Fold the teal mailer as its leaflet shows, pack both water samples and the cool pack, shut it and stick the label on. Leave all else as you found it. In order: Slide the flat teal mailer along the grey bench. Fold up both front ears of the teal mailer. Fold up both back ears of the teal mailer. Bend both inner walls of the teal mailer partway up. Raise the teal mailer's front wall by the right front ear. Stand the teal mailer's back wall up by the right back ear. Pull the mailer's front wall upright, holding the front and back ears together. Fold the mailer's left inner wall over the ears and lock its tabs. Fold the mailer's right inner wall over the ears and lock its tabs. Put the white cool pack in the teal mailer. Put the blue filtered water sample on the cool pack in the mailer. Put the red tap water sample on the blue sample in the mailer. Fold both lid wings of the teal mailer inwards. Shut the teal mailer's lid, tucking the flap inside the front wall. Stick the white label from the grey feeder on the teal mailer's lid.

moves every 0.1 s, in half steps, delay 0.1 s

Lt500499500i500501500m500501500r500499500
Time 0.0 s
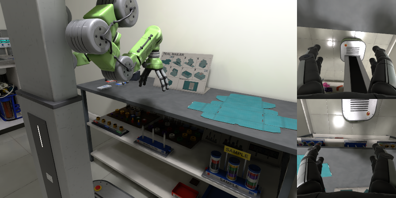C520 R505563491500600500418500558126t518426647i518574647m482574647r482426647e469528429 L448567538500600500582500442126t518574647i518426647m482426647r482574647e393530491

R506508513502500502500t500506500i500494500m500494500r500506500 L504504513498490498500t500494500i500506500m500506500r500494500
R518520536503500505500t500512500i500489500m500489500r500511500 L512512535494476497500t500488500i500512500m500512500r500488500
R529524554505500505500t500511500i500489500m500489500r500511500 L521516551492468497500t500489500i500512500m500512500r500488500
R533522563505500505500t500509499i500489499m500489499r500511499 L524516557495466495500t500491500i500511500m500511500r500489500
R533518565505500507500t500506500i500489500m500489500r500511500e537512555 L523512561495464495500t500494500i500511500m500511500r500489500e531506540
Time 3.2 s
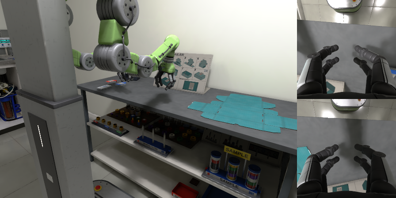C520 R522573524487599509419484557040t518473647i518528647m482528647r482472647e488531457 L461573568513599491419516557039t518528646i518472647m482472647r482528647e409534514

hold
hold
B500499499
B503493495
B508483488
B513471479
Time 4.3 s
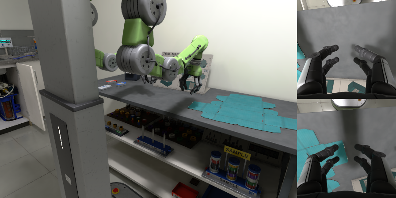C520 R561573503488599511428484567040t518473647i518528647m482528647r482472647e514531443 L506573554511599489428516567040t518528646i518472647m482472647r482528647e443534509

B522443460
B521448463
B519454466
B515462472
B511472480
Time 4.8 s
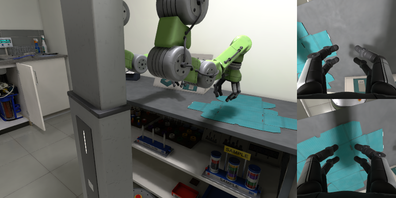C520 R598573473490599513438484577040t518473647i518528647m482528647r482472647e544531420 L551573532509599488438515577040t518528646i518472647m482472647r482528647e482534496

B507484488
hold
hold
hold
hold
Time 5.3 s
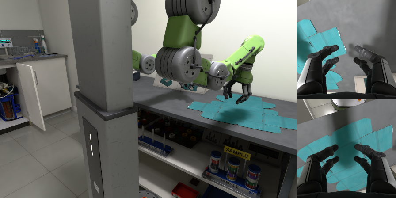C520 R603573467491599513440484579040t518473647i518528647m482528647r482472647e551531413 L558573527510599487440516579040t518528646i518472647m482472647r482528647e493534491

hold
hold
hold
hold
hold
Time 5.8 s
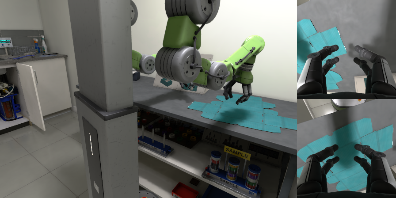C520 R604573467490599513441484579040t518473647i518528647m482528647r482472647e551531413 L559573527509599487440516579040t518528646i518472647m482472647r482528647e493534492

hold
R530520512497488495500 Lt500497500i500504500m500504500r500496500
R566540526493478493500 Lt500491500i500510500m500510500r500490500
R581550533493474493500 Lt500494501i500506500m500506500r500494500
R581552533494472491500 Lt500493498i500512496m500512496r500488496
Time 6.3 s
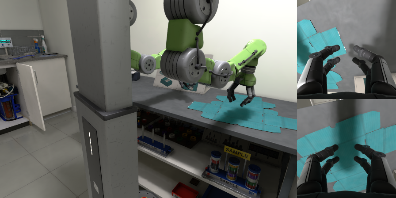C520 R613579471492599508432489572040t518473647i518528647m482528647r482472647e556531417 L558573527510599487440516579029t518522646i518477647m482477647r482523647e493534492

R568558527494472489500 Lt500499500i500502500m500502500r500498500
R553560520494474489500 Lt500498500i500502500m500502500r500498500
R530554512496476489500 Lt500489496i500514495m500514495r500486495
R509546504496480491500 Lt500499501i500501501m500501501r500499501
R500536500497488493500 Lt500498500i500503500m500503500r500497500
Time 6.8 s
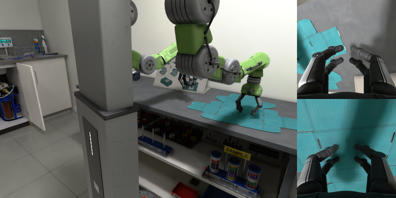C520 R628594476498600501416498554040t518473647i518528647m482528647r482472647e568530427 L559573527510599487440516579009t518513644i518488644m482488644r482512644e493534491

R498524500 Lt500492498i500512496m500512496r500488496
Lt500501501i500497501m500497501r500503501
hold
R499514496
hold
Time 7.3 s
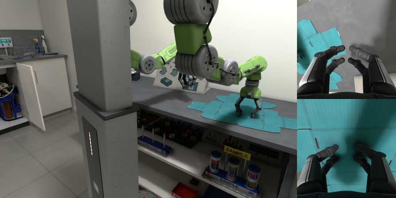C520 R628597477500600501414500551039t518472647i518528646m482527646r482472646e568532428 L558573527510599487440516579012t518515646i518487646m482487646r482513646e493534492

Rt500499500
hold
Ri500501501 L502500500
L504500501
hold
hold
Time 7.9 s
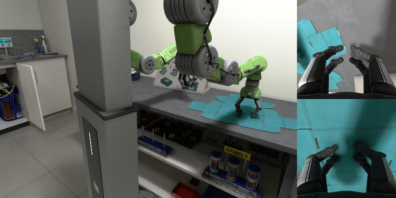C520 R628597477500600501414500551040t518472646i518528646m482528646r482472646e568532428 L559573527510599487440516579016t518516647i518484646m482484646r482516646e493534492

Rm500501501
hold
R494514497i500501502m500502501
R492512499
R481510503498504500500
R470510509500508500500i500503502
R457510514500512502500i500506502r500502500
R443510520500516502500i500508502m500504501
